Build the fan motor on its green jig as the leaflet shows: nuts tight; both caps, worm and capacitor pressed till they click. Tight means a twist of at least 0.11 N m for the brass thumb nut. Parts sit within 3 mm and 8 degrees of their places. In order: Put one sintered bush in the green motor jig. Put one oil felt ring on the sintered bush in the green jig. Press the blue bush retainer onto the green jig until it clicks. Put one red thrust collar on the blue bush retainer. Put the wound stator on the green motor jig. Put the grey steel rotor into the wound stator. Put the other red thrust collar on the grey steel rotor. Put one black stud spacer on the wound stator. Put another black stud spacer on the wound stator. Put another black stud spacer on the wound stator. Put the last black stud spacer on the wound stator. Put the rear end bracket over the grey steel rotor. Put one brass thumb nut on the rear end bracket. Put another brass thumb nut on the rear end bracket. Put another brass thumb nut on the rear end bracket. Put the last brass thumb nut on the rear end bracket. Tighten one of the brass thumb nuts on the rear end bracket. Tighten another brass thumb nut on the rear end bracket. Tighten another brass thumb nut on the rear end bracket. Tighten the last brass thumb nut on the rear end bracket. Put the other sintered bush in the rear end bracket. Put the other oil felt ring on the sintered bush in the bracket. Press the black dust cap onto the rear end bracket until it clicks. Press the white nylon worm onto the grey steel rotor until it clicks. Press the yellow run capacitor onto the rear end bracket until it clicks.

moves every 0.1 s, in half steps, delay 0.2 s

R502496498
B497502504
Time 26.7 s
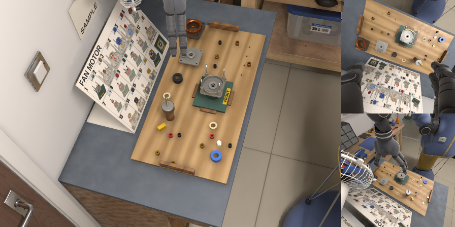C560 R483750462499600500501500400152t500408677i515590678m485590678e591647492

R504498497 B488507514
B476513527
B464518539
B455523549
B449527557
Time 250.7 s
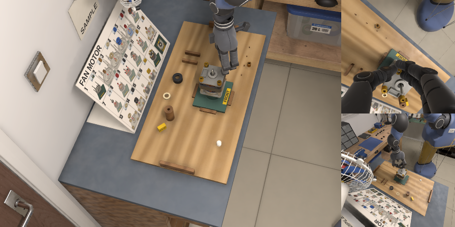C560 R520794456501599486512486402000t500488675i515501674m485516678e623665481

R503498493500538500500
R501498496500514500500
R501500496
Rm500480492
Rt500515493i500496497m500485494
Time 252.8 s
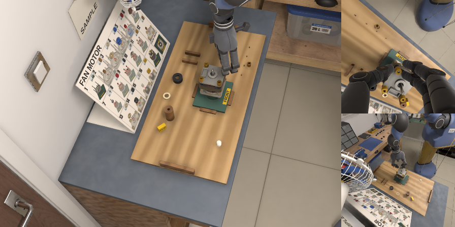C560 R519794456506599488542487410018t500479677i515519678m485519678e618659474

R504498501i500496500m500496500
R504498501t500505500m500496500
Rt500505500i500496500m500499500
Rt500505500i500496500m500501500
Rt500501500i500496501
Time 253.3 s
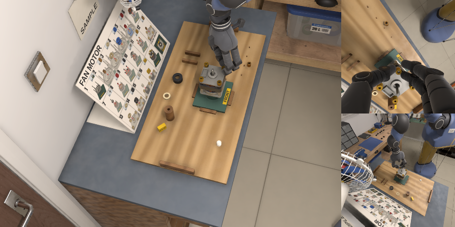C560 R519794456507599488551486415008t500485677i515515678m485517678e617658472

Ri500496500
Ri500495500
Rt500502499i500499500m500499500
Rt500510496i500495498m500493498
Rt500515494i500492496m500490496
Rt500511495i500494497m500492497
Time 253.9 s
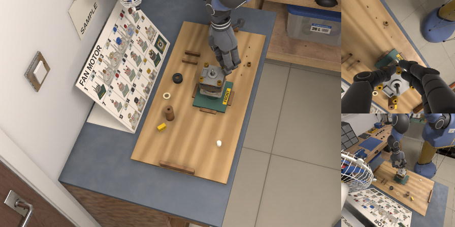C560 R519794456507599488550486415004t500486677i515509678m485517678e617658472

R504496497500504500500t500512495i500496498m500491497
R505498495500526500500t500514494i500496499m500488496
R507500495500550502500t500516493i500495498m500486495
R507498495500562502500t500518491i500494497m500485494
R509498492500564500500t500520490i500493496m500483493e522536543
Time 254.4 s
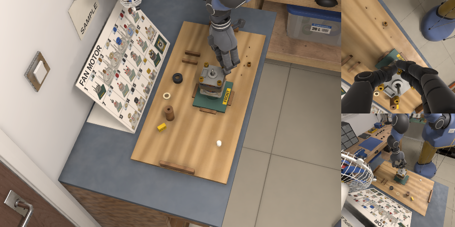C560 R519794456505599487539486409000t500488676i515502675m485517678e620661477

R507500491500566498500t500520489i500493496m500482492e519534537
R507498491500562500500t500521490i500493497m500482493
R505498491500540500500i500493497
Rt500515493i500495498m500486495
Rt500505497i500499499m500495498
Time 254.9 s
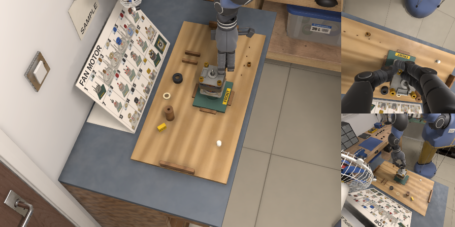C560 R520794455497599487485486402000t500489676i515500674m485517678e627668485

Rt500499500i500501500m500501500
Rt500499500i500503500m500502500
Rt500498499i500504500m500504500
Rt500497499i500505500m500505500
Rt500494500i500512502
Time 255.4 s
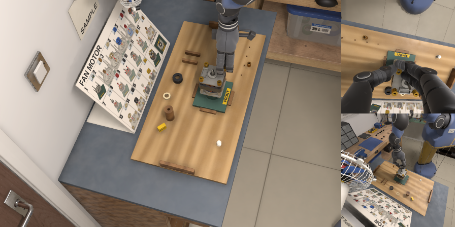C560 R520794455497599487482486403002t500486676i515502674m485518678e626668485

Rt500494500i500513503m500500501
Rt500495501i500511503m500498500
Rt500499500i500507502
Rt500500501m500498500
Ri500502501
